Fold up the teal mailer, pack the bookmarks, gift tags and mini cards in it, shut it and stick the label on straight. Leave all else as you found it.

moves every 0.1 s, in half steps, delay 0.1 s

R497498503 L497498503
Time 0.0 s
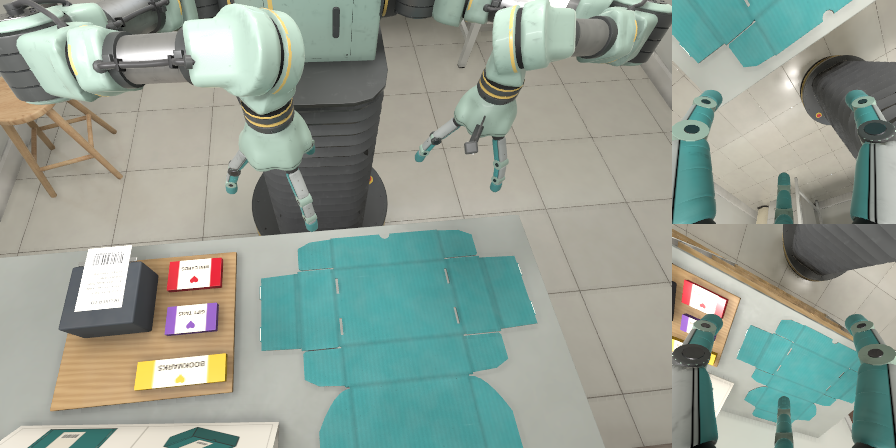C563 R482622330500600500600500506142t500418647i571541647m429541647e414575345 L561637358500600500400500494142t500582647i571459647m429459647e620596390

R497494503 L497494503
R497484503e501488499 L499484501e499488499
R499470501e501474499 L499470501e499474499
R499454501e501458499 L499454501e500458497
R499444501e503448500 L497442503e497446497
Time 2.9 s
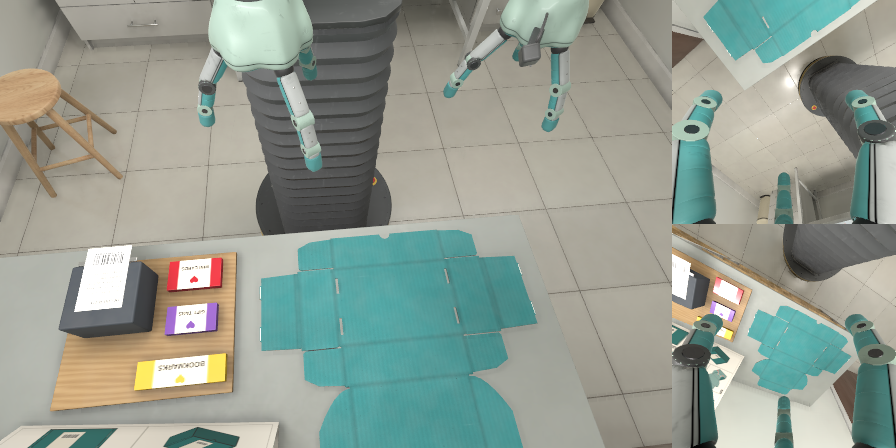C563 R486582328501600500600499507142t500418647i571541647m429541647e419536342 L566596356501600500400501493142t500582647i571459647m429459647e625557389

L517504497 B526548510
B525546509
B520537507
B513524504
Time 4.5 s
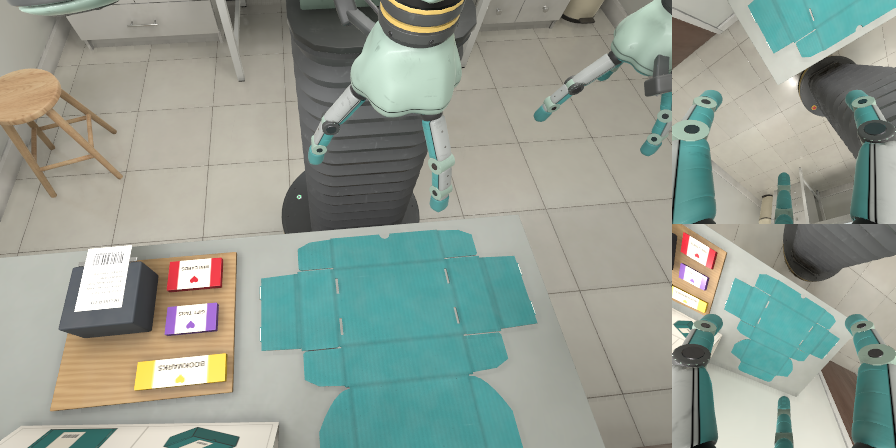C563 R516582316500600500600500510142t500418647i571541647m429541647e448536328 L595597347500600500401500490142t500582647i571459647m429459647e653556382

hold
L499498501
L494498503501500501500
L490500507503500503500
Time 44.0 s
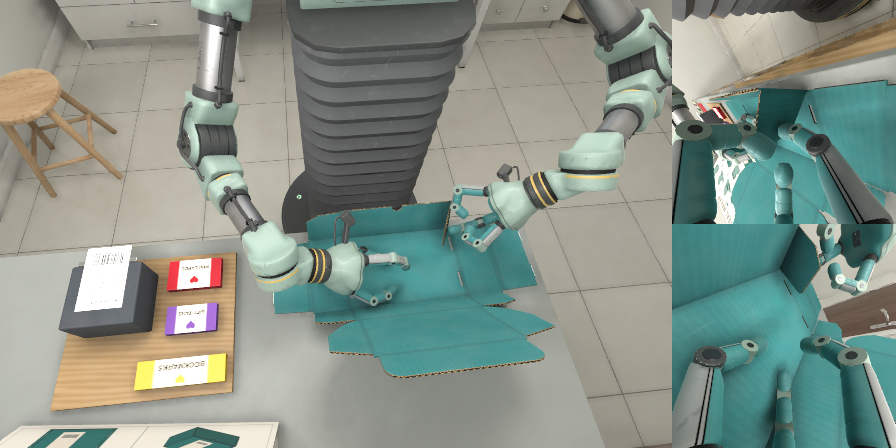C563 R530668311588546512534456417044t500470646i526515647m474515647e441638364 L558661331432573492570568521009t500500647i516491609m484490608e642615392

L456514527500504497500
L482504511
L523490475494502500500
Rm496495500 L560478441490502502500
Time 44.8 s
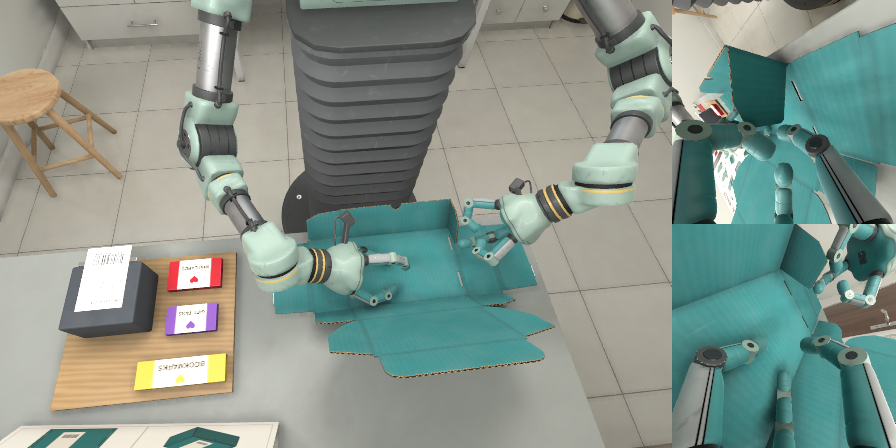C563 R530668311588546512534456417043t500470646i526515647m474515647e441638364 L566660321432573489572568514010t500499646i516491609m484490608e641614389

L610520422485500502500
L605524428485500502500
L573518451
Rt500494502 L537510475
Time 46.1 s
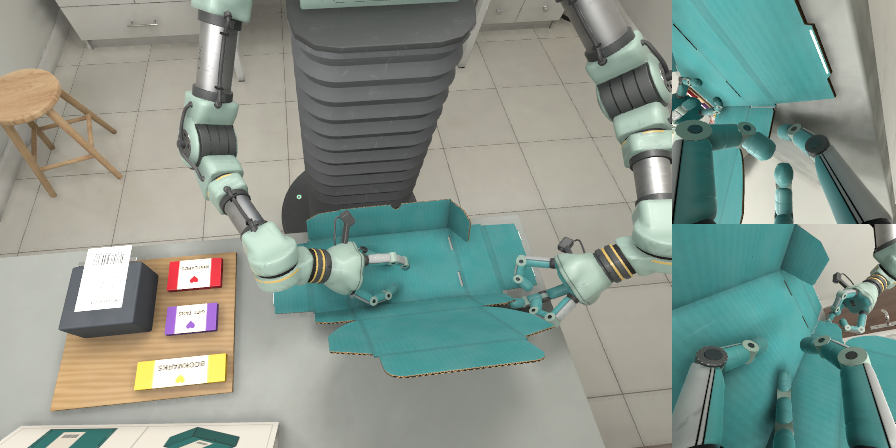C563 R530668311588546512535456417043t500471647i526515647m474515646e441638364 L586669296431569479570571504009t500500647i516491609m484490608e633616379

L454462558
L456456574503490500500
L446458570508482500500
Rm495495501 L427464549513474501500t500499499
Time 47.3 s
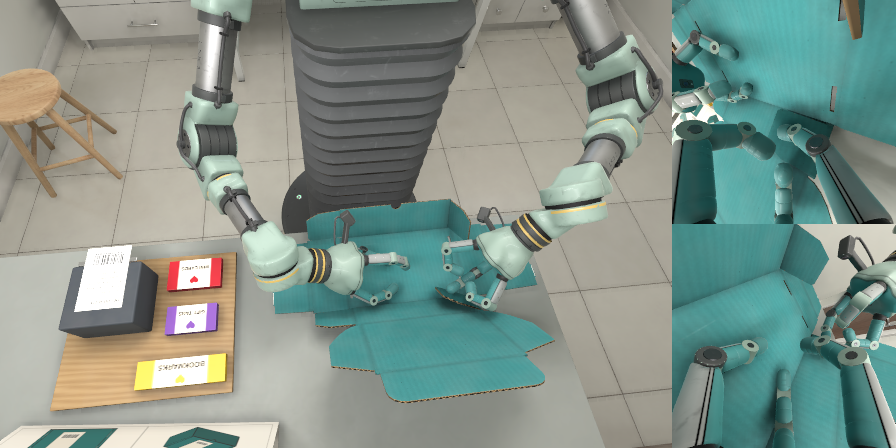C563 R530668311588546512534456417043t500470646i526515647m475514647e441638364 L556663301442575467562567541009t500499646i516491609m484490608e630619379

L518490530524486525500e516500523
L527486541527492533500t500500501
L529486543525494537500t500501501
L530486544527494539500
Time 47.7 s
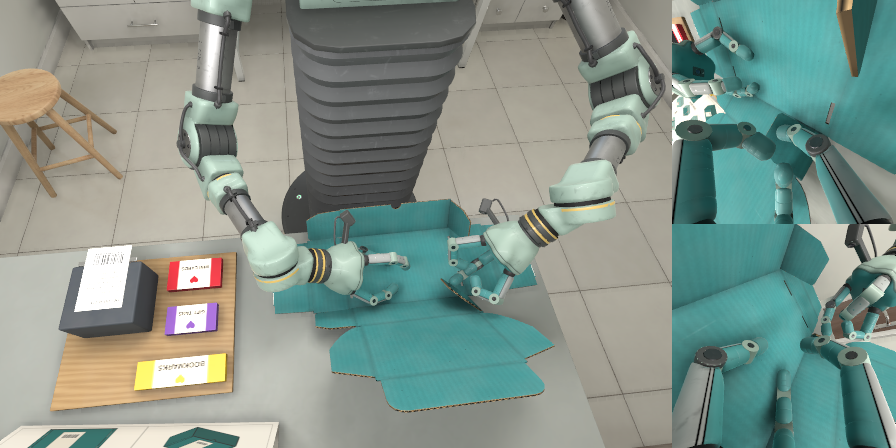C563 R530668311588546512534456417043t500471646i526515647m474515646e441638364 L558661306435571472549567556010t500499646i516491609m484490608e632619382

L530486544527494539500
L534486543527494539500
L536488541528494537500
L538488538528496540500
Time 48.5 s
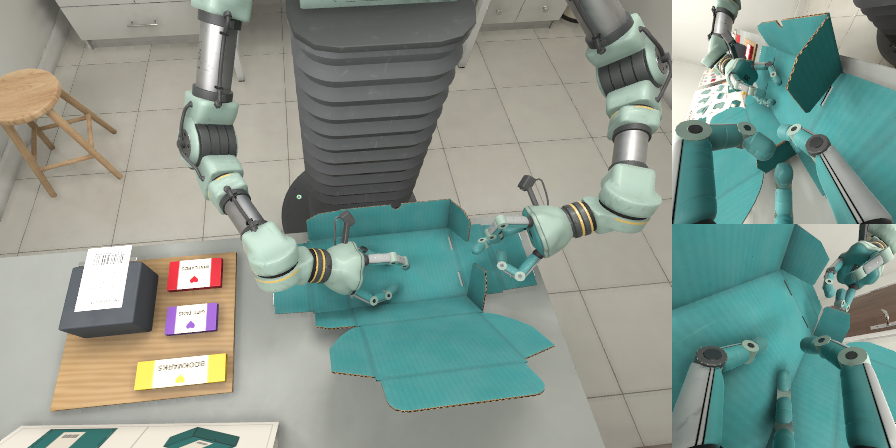C563 R530668311588546512535456417043t500471646i526515647m474515646e441638364 L570657319411542485515559579009t500500646i516491609m484490608e640619395

L549492512525496537500
L534492507518496528500e489514498
Le490512496
hold
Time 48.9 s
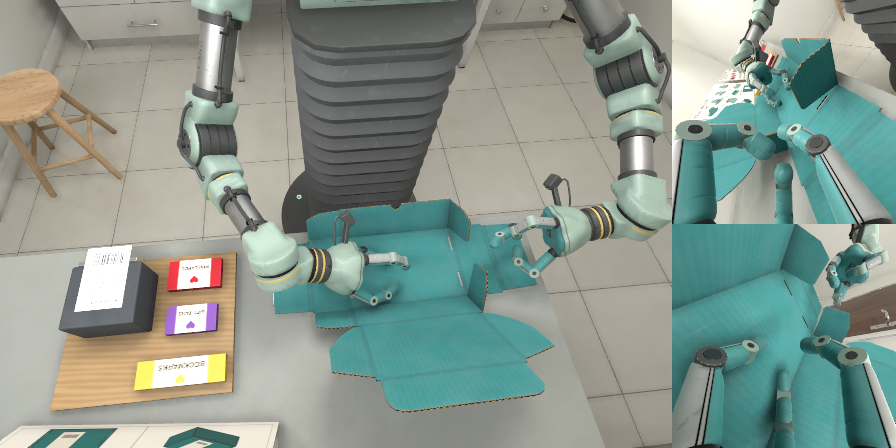C563 R530668311588546512535456417043t500471646i526515647m474515646e441638364 L578656321404526488502549587009t500500646i516491609m484490608e639620396

hold
L499498501
Rm493497501
hold
hold
L497498500
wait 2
Rm493498501 Lt500506503i502499504m498499505
L499498501t500534508i515491522m485492523
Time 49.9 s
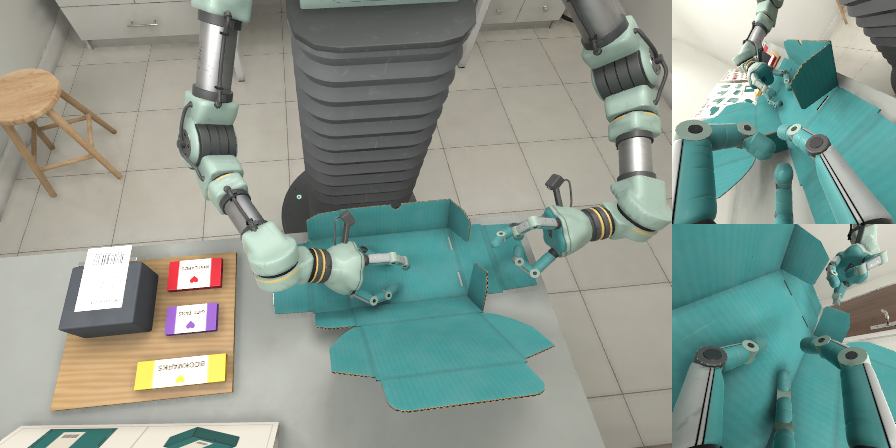C563 R530668311588546512535456417043t500471646i526515647m474515646e441638364 L578656321404526488502548587009t500500646i516491609m484490608e639621396

Lt500573501i546473533m454474533
Lt500592483i570459518m430460518
Lt500574473i564463497m436463497
hold
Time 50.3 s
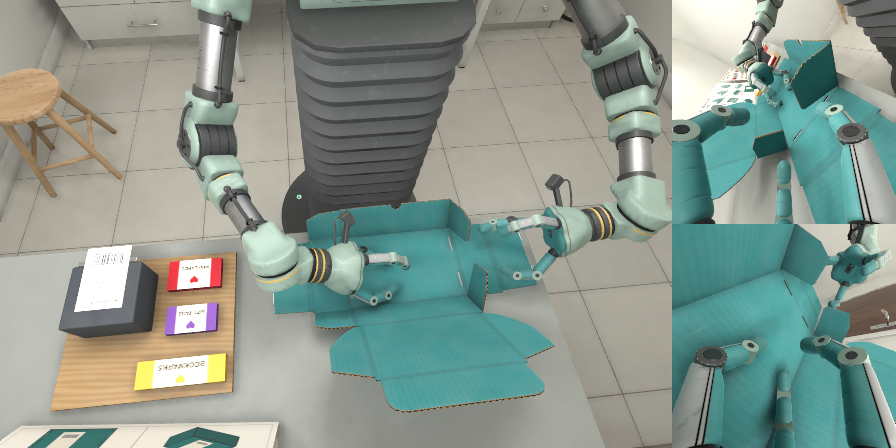C563 R530668311588546512535456417043t500471646i526515647m474515646e441638364 L578656321404526488502548587116t500568650i556467643m444468643e639621396

Lt500515488i515491490m485491490
Lt500505496i505497496m495497496
hold
L483500501500498500500e490512502
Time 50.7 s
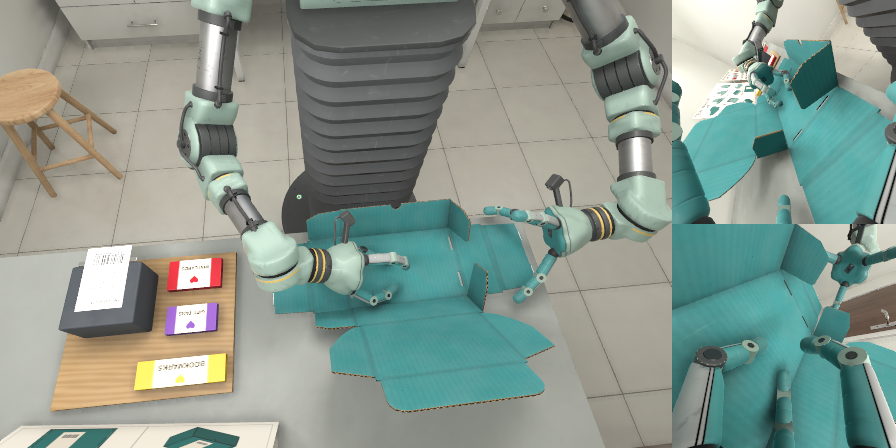C563 R530668311588546512535456417043t500471646i526515647m474515646e441638364 L578656321404526488502548587142t500608627i595445629m405445629e639621396

L459506497500492500500e476530511
L433512495500486500500e470542518
Rm492498502 L422514493500482500500
L423512492500484500500
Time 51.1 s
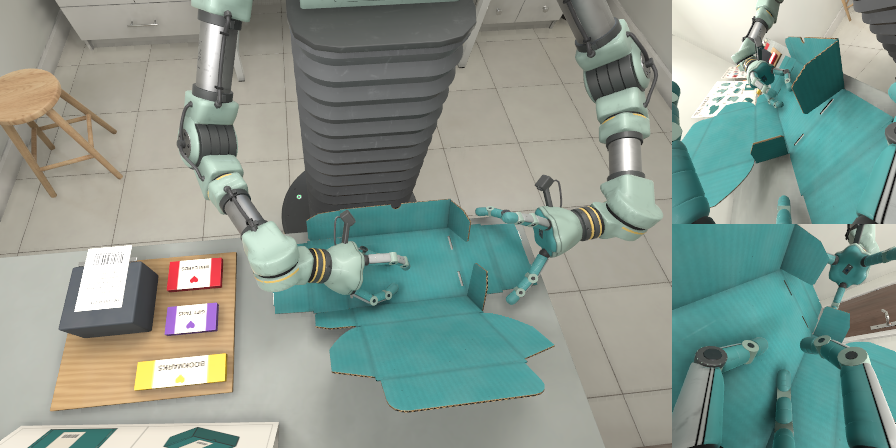C563 R530668311588547512535456417043t500471646i526515647m474515646e441638364 L573657321405526485499548588142t500609627i595445629m405445629e636625398

L430510493
L443506494
L457502493
Rm492499501 L466500493500506500500
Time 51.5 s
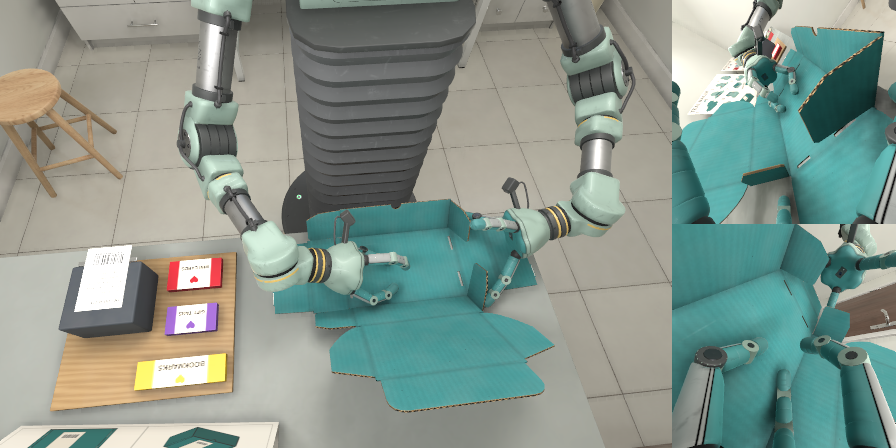C563 R530668311588546511534455417043t500471646i526515647m474515647e441638364 L561659319406525478493548587142t500609627i595445629m405445629e632630399

L470498494500518500500
L474498498500522500500t500499501i498501502m502501502
Rt500493502 L486498501t500495504i493504506m507504506
L494498503500508500500t500491506i488507509m512508510
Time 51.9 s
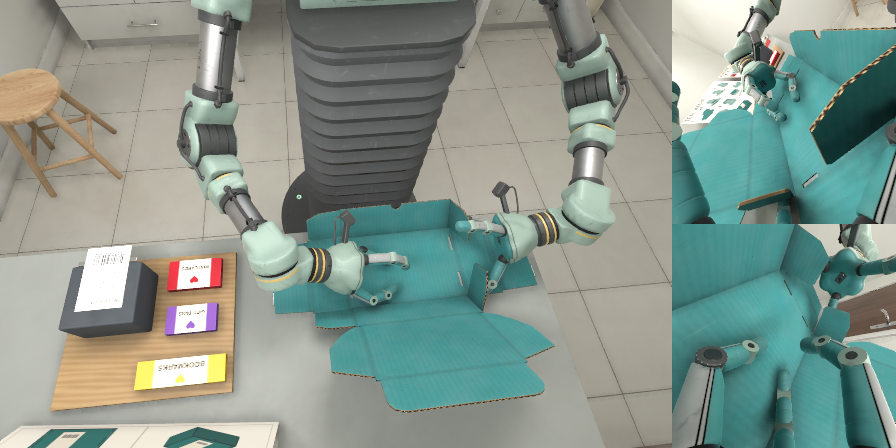C563 R530668311588546511534455417043t500471646i526515647m474515647e441638364 L556660318405526485499548588142t500610627i595445629m405445629e628630394

L497498506t500488508i484509512m519511514
L497498506i487508509
L497498506t500487508i484509507m522514513
L496498504t500487508i486508505m521514512
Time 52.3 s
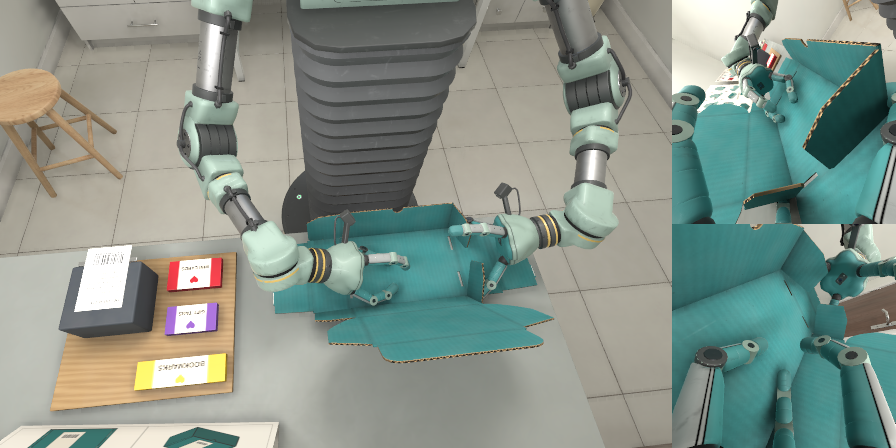C563 R530668311588547512534456417043t500471646i526515647m474515647e441638364 L556660319404526487501548588142t500602632i580454641m411447633e629630393

L496498504t500488507i489506503
L495498506t500486509i492505504m518513511
Rm491499501 Lt500491506i500500501m514511509
L493498505t500494504i506497498m511510507
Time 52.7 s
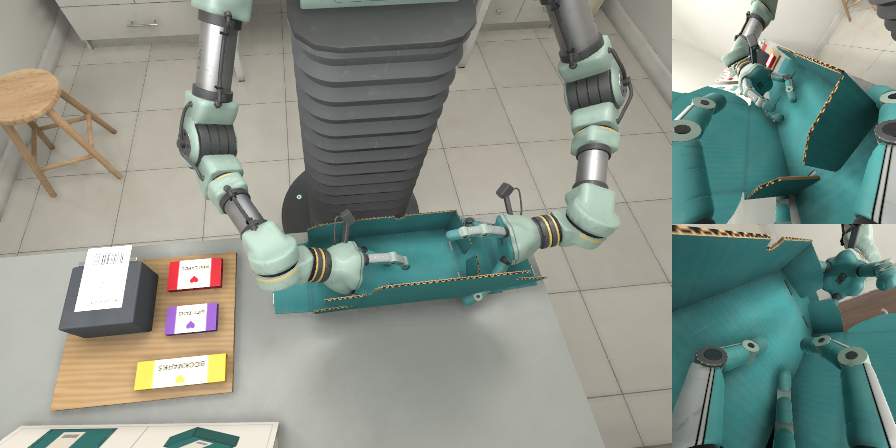C563 R530668311588547511534455417043t500471646i526515647m474515647e441638364 L557660319404526487502548588142t500596637i566462646m417449637e629630393

Lt500497502i509495496m508509506
Lt500494503i502499499m514512508
L492498503t500489506i491505503m520516511
Lt500487506i488507504m522516511
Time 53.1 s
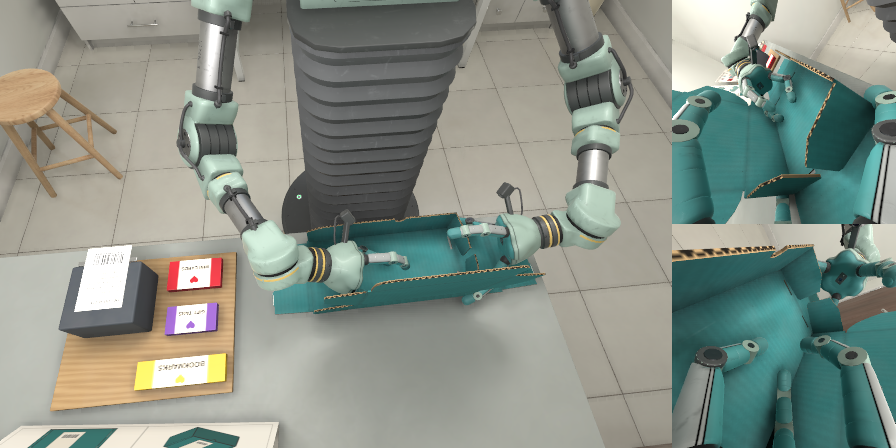C563 R530668311588547511534455417043t500471646i526515647m474515647e441638364 L557660319404526488502548588142t500596638i571459644m417450637e629630393

Lm522517511
L493498496i495503502
L497498483
R491498497 L500496470t500489505i498501501m521518511
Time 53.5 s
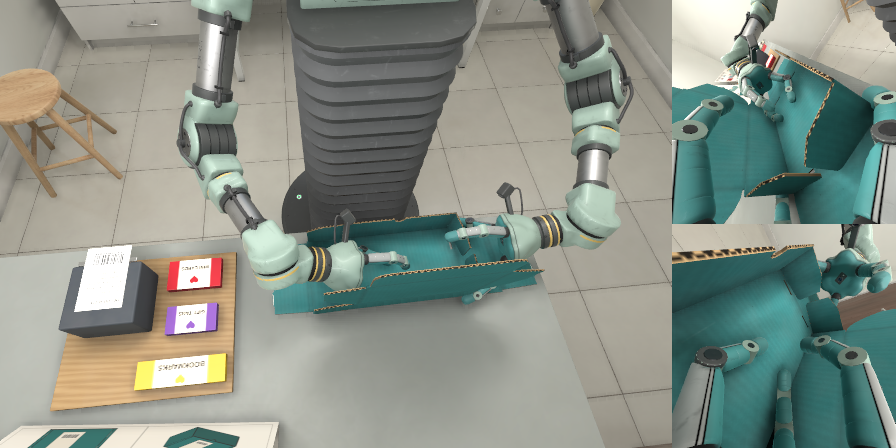C563 R530668311588547511534455417043t500471646i526515647m474515647e440638365 L557660319404527488502548588142t500594638i560465648m419450638e629630393

R483476487 L504496463
R467466480t500490501i503502500m490499500 L508496459m516516508
R448466476t500494500 L511496459
R434478483t500499499i505503500m498503499 L509500470t501487506m512517507
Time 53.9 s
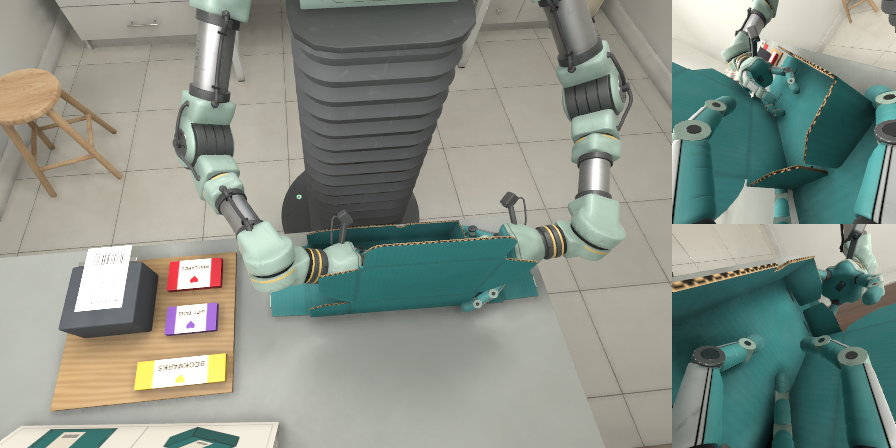C563 R528665309587547511535456417052t500464648i526515647m467514647e439637363 L558660313404526488502547588142t500596638i558466649m425451641e626629388

R427484484t500502499m503503500e467484497 L505504486
R426488486t500499499i505503500m502504500 Lt501487506m511518507
R427490484 L500504500t501487506m511519507
R426492483t500496500i505503500m497503500 Lt502487506
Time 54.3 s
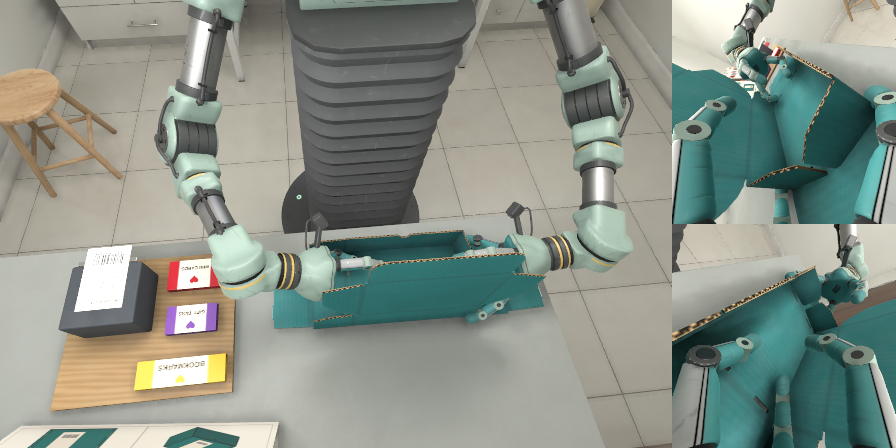C563 R518663307587547512535456417058t500463647i530518647m466517647e432634362 L559660309404525489502547588142t500595638i558466649m424451641e624628384

R427492482t500497500 Lt502487506
R426492483t500495500i505503500m495503500 Lt502487506m511520507
R429492483i504502500 Lt502487506
R429490483t500494500i506503500m495503500 Lt502487506m510520507
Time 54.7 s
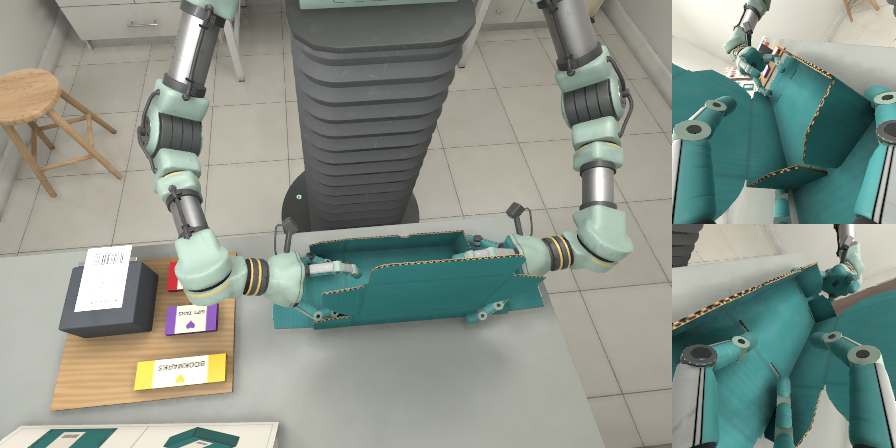C563 R504661303587547512535456417068t500458647i536521647m463521647e426630362 L559660309404526489502547588142t500595638i558466649m424452641e624628384

R429490483 Lt502487506
R441490487 Lt503487506m510520506
R463494493 Lt503486506
Lt503486506m509521506
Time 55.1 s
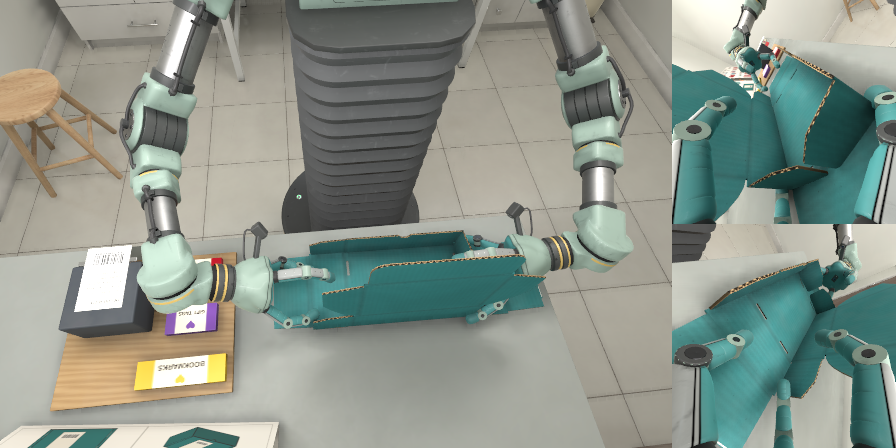C563 R492660300587547512535456417079t500453647i541524647m459523647e421627361 L559660309404526489502547588142t500596638i558466649m423452641e624628384

Rm500501500 Lt503486507
Lt503486507
Lt503486507m508520506
Lt504485507
Lt504485507
Lt504485507
Lt504485507
Lt504485507m508519506
Lt504485507
Lt504485507m507519506
Lt504485507
Lt504485507
R503498497t500496500i503502500m496502500 Lt504485507
R505498472500504500500 Lt505485507
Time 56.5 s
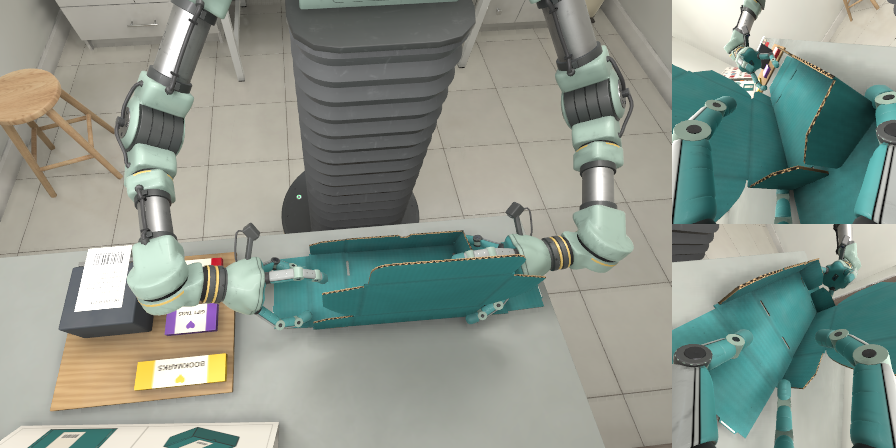C563 R490660300587547512535456417079t500452647i542524647m459524647e421626361 L559660309404526489502548588142t500596637i558466649m422453641e624628384

R512498449500508500500i503502500 Lt505485507m507519505
R532496453500508500500 Lt505485507
R550498481 Lt505485507
R546498527 Lt505485507
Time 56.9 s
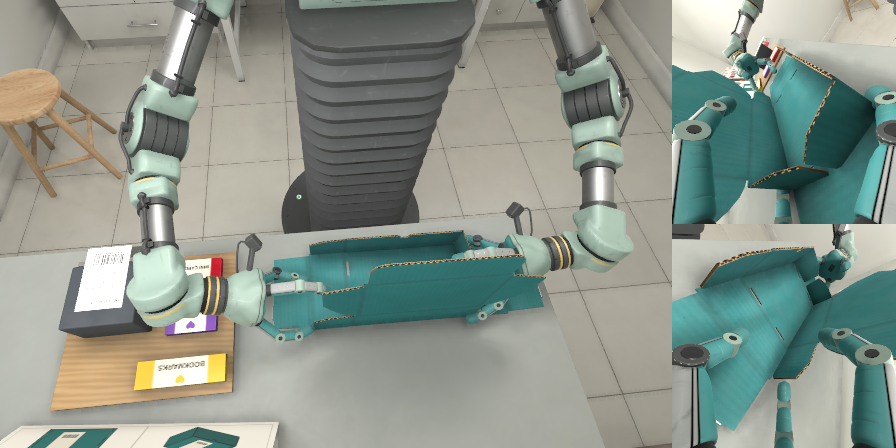C563 R491660295588547510533456416086t500449647i544526647m456526647e425625357 L559660309404526489502548588142t500596638i558466649m422453641e624628384

R532498562 Lt505485507
R534498578 Lt505485507
R549496573 Lt505485507
R584496551 Lt505485507
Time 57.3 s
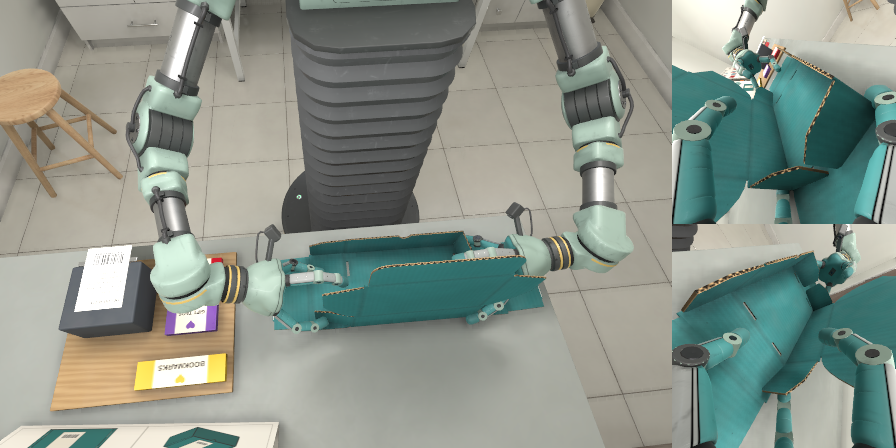C563 R498660300588547508532456416088t500449647i545526647m454527647e423629362 L559660309404526489502548588142t500596638i558466649m422453640e624628384

R596498526e550528500 Lt505485507
R541498511m502500500 Lt505485507
R463498507m503500500 Lt505485507
R412498506 Lt505485507
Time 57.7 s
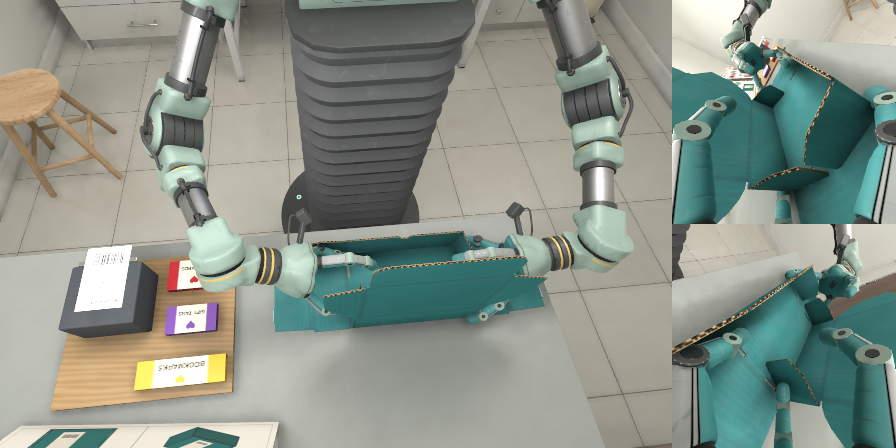C563 R511660306588547508532456416088t500448647i545526647m453526647e427633364 L559660309404526489502548588142t500595638i558466649m421453640e624628384

R404498509t500499500 Lt505485506m508519506
R415498509m500501500 Lt505485506
R427498511m499500500 Lt505486507
R444498528 Lt505486507
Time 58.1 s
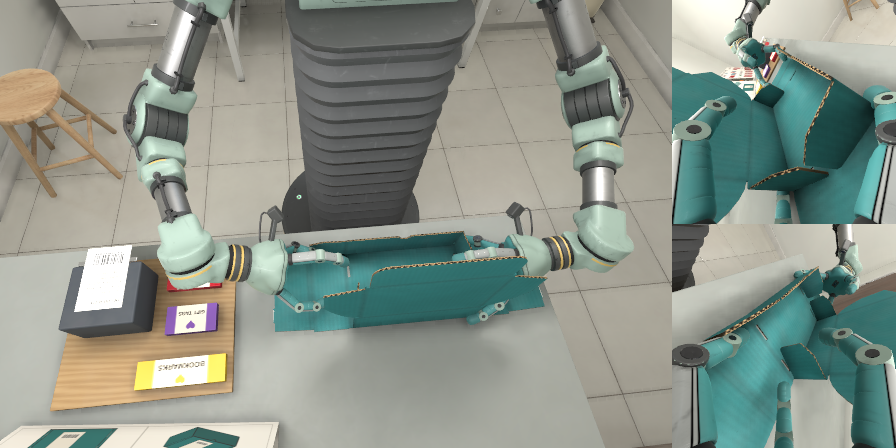C563 R497660308588547508532456416087t500448647i545526647m456526647e419630368 L559660309404526488502548588142t500595638i558466649m421453640e624628384

R468498544 Lt505486507
R507498545 Lt505485506
R538496524 Lt505485506
R549496483 Lt505486506
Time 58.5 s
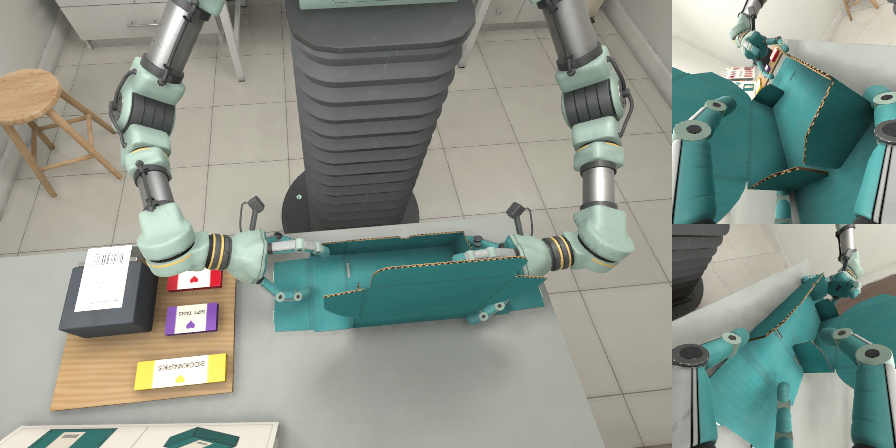C563 R490660313588547508532456416088t500448647i545526647m455526647e412629374 L559660309404526489502548588142t500595638i558466649m421453640e624628384

R546498447t500498500i502501500m498501500 Lt505486506m509519507
R549498436 Lt505486506
R563496447t500496500i504502500m496503500 Lt505486506
R575494472t500497500e562512465 Lt505486506
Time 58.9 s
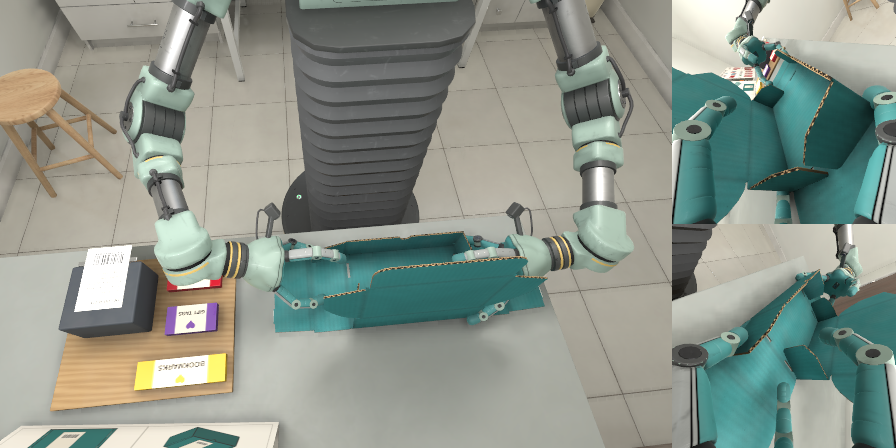C563 R498660308588547509532456416091t500445647i546527647m454526647e419630367 L559660309404526488502548588142t500594638i558466649m420452640e624628384

R582494494t500496500i504502500m496502500 Lt504487506
R584494510t500496500i504502500m496502500 Lt504487506m510520507
R584494515t500496500i504502500m497502500 Lt504487506
R587494518t500495500i505503500m496503500 Lt505486506
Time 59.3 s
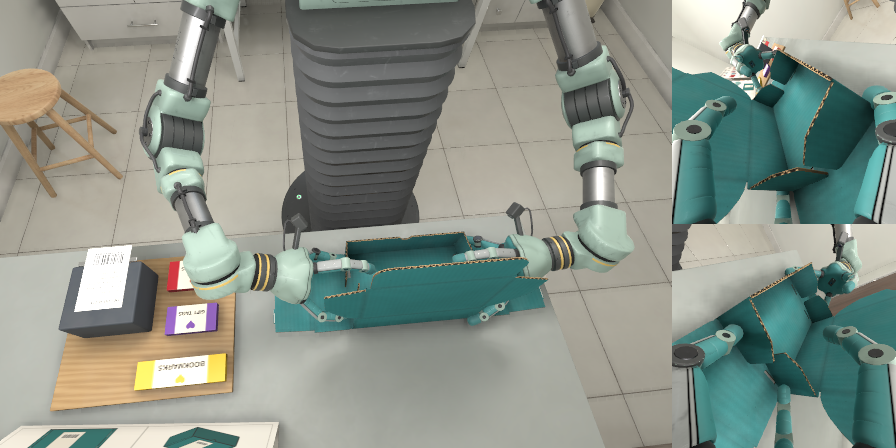C563 R510660304588547509532456416101t500440646i550529647m449528647e428632362 L560660309404526488502548588142t500595638i558466649m420452640e624628384

R584494518t500496500m497504500 Lt505486506
R557496512m497504500 Lt504487506
R529496507m498504500 Lt504487506
Lt504487506
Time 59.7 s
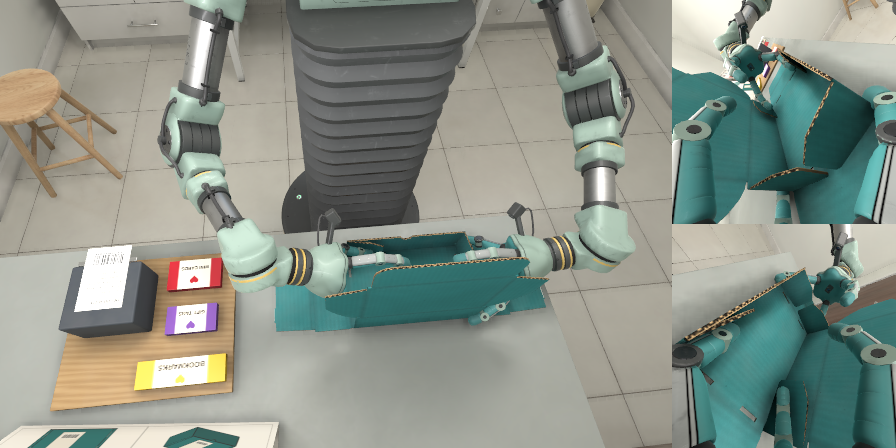C563 R523659306588547509532456416109t500437647i554531647m446530647e435634361 L560660309404526489503548588142t500595638i558466649m421452640e624628384

Rt500496499m498504499 Lt504487506
Lt504487506
R494498503m499504499 Lt504487506
R457496499 Lt505487506
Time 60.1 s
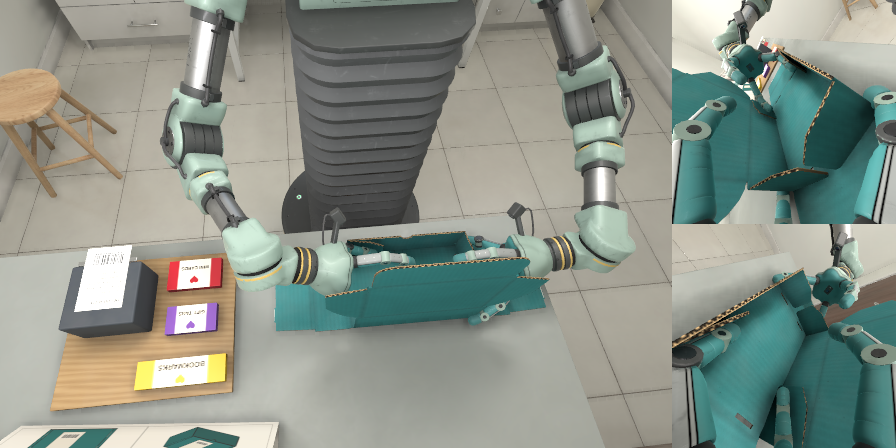C563 R525659306588547508532456416109t500438646i555531647m445530647e436634361 L560660309404526489503548588142t500595638i558466649m420452640e624628384

R411494493m499505500 Lt505487506
R374492489 Lt505487506m510520507
R367492488m498503499 Lt504487506
R405492494m500500499 Lt504487506
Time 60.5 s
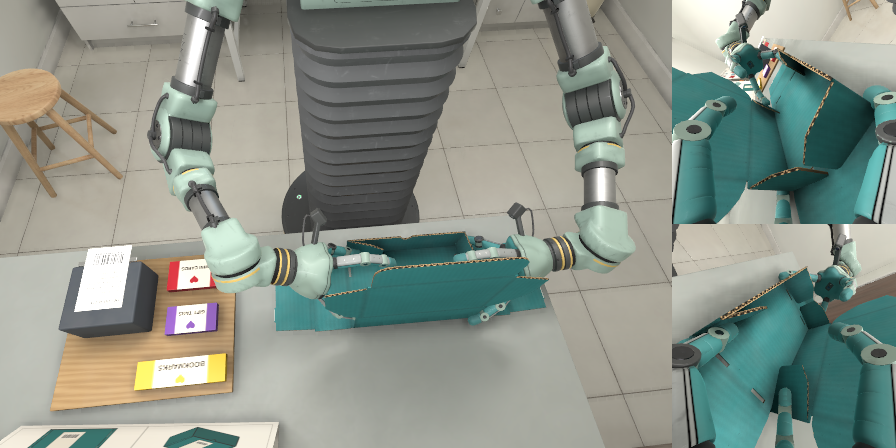C563 R513658305588547508532456416112t500435646i555531647m445534647e428632363 L560660309404526489503548588142t500595638i558466649m421453640e624628384

R449494496t500502501m501497500 Lt504487506
R486496501t500503501 Lt504487506
Lt504487506
Lt504487506
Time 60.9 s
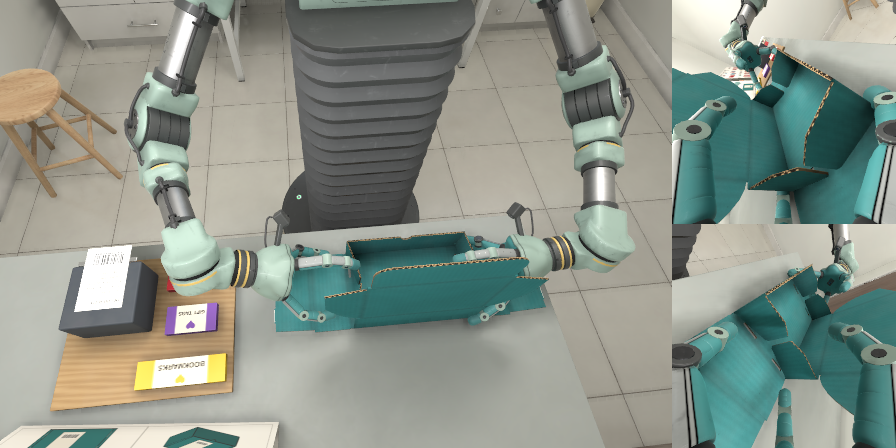C563 R501658304588547509532456416112t500435646i555531647m445533646e422629364 L560660309404526488503548588142t500595638i558466649m421453640e624628384

Lt504487506
R493496499492496500500t500501500i498499500m503498500 Lt504487506
R483492495480488501500t500510500i486492500m514491500 Lt504487506
R470490491469482501500t500504500i496498500m503498500 Lt504487506
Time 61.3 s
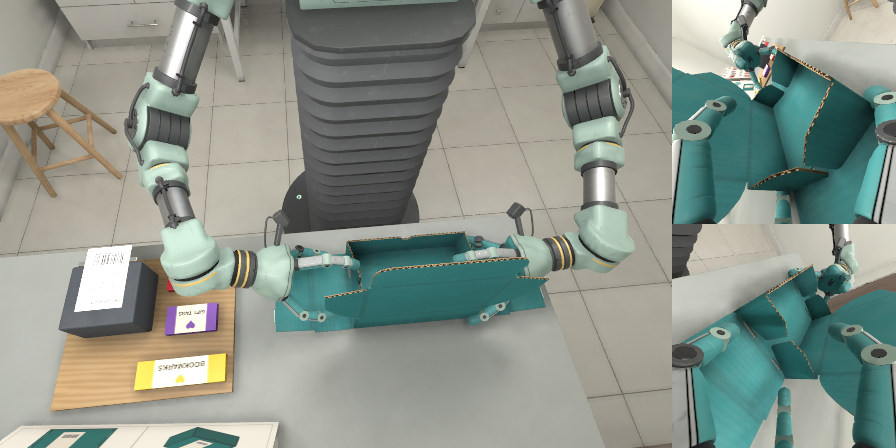C563 R501658304588547509533454417108t500437647i554531647m447531647e422629364 L560660309404526488502548588142t500595638i558466649m421453640e624628384

R464488489466478501500t500501500i500500499m501499500 Lt504487506
R461488489463478501500t500506500i492496500m508495500 Lt504487506m511520507
R460490490463476501500t500499500i500500499m499500500e501494493 Lt504487506
R460492490460476502500t500503500i499499500m501500500 Lt504487506
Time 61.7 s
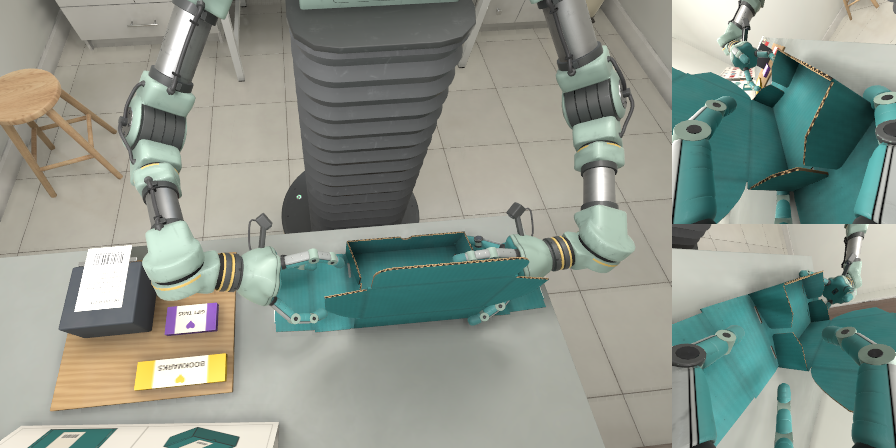C563 R495656302586550510543439433091t500444647i546526647m455526647e420627363 L560660309404526488502548588142t500595638i558466649m421453640e624628384

R459494492462476503500t500501500 Lt504487506
R457494490462478503500t500505500i499499500m501499500 Lt504487506
R457494490463478501500t500502500i496498500m503498500 Lt504487506
R456496489463476501500t500511499i484491498m515491498 Lt504487506
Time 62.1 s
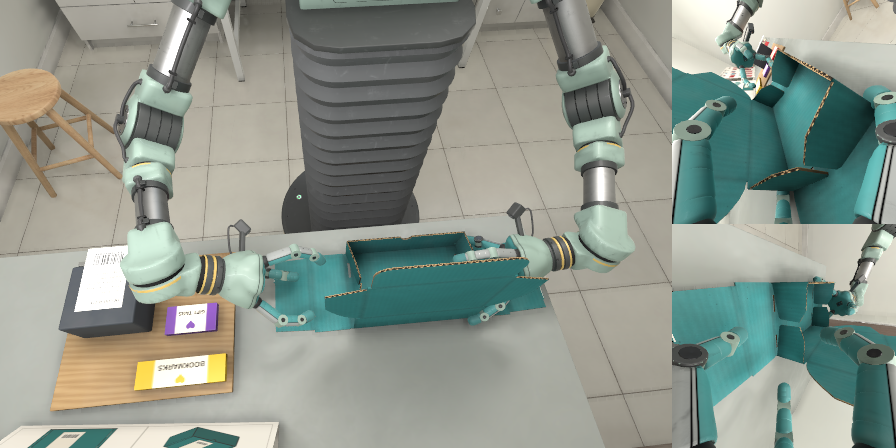C563 R489656301584553510550428452092t500446647i547527647m454527647e420627363 L560660309404526488502548588142t500595638i558466649m421453640e624628384

R456498489463476501500t500502500i496498500m503498500 Lt504487506
R456498489460476502500t500513499i485492498m515492498 Lt504487506
R454500490460476502500t500501500i504502501m497502501 Lt504487506
R454502490462476503500t500501500i500500501m501500500 Lt504487506
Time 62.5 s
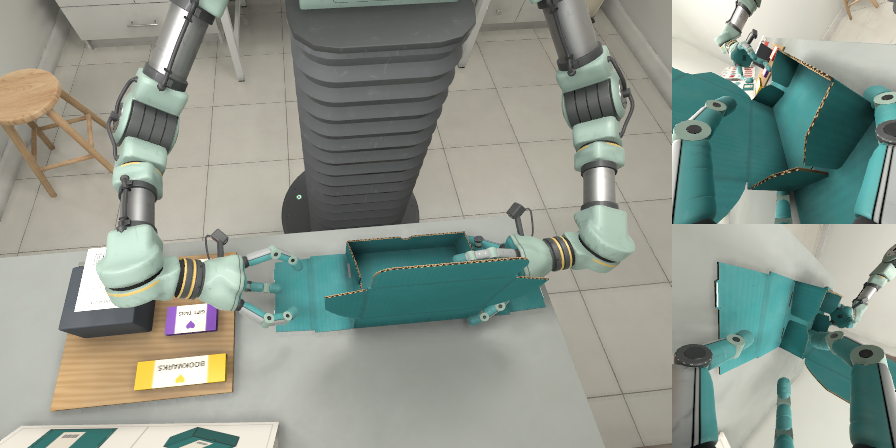C563 R480655298582556509557420480066t500456646i534520646m465520646e418625362 L560660309404526488502548588142t500595638i558466649m421453640e624628384

R453504489463478501500t500498501i505503501m495503501 Lt504487506
R461508489469482501500 L496498510492500500500t504487506
R476516494t500501500m498501500 L495490517476500497500t504487506
R493522499 L495480526462500497500t504487506
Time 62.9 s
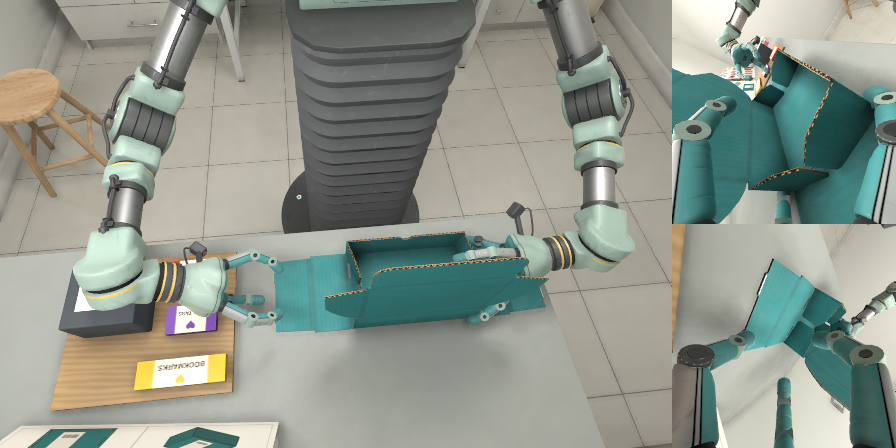C563 R473657296581558508558419503073t500455647i538522647m462522647e417624362 L559660309404526488503550587142t500595638i558466649m420453639e624628384

R502524504 L497476533452498496500t504487506
R516520506 L497480530457498496500t504487506m513518508
R534510510 L497488521472498498500t504487506m514519508
R550502514 Lt504488506
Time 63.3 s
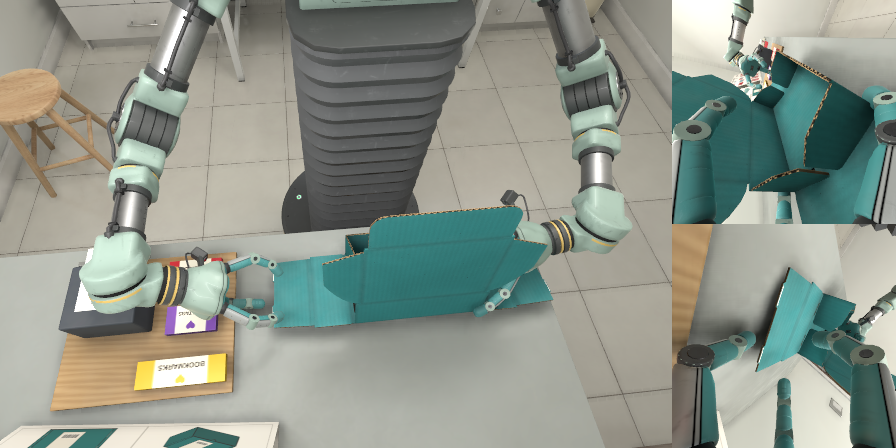C563 R473661296581559508558419505073t500455647i538522647m461523647e419625362 L559656313405525482504568573142t500594638i558466649m418453639e627630392

R560498515 Lt504488506
R554496518499500507500 L500506497506500503500t504488506
R540492521498500517500 L500516489521500503500t504488506
R523490522497500527500 L499524480536500506500t504488506m515519509
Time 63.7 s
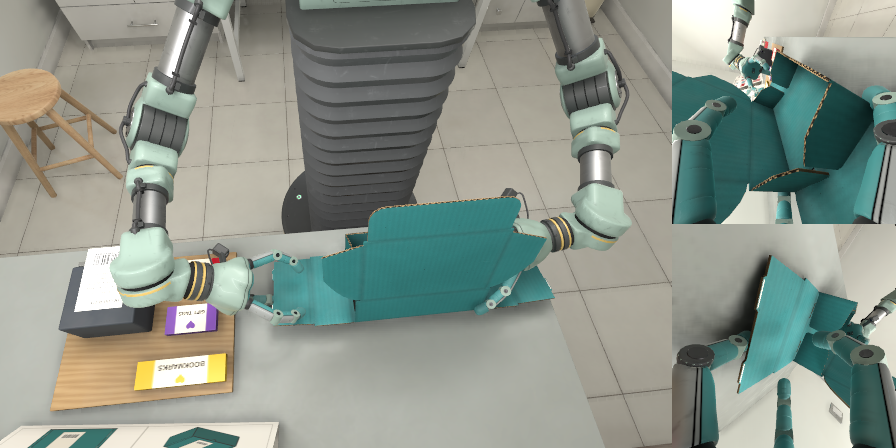C563 R483661299579560507560420505073t500455647i538522647m461523647e422628363 L559656313405525482504569573142t500594639i558466649m419453639e627631393

R516488521497500533500e494492495 L499530477544498505500t504488505
R518484519496500534500 L501526482537498504500t504488505
R520474516496500534500 L501518490523498502500t504488505
R519472512497500530500 Lt504488505m515519508
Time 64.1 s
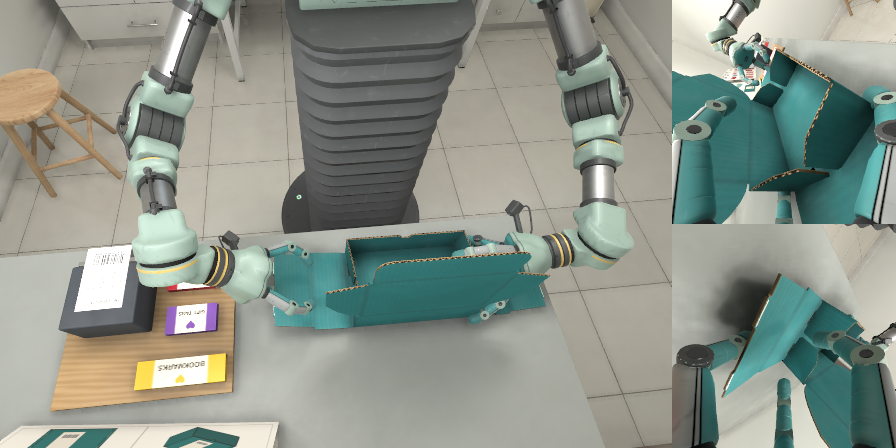C563 R486660302567574506574433507073t500455647i538522647m461523647e420627363 L559660309404526488503550587142t500595638i558466649m419453639e625629385

R512478508 Lt504488506
Lt504487506m512520507
Lt504487506
Lt504487506
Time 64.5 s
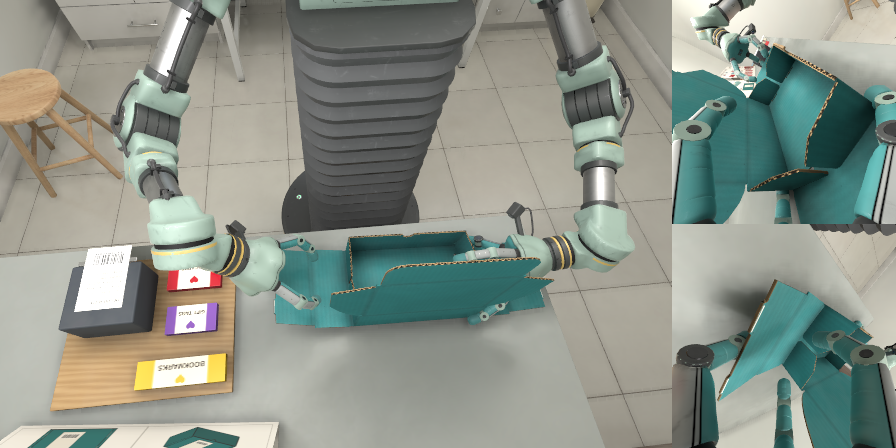C563 R487657303558581505581441507074t500455647i538522647m461523647e420624360 L560660309404526488502548588142t500596638i558466649m421453640e624628384

Lt504487506m511520507
R503496503499500501500 Lt504487506
R509486505498500511500 Lt504487506
R519474509498500523500 Lt504487506
R526468510498500531500 Lt504487506
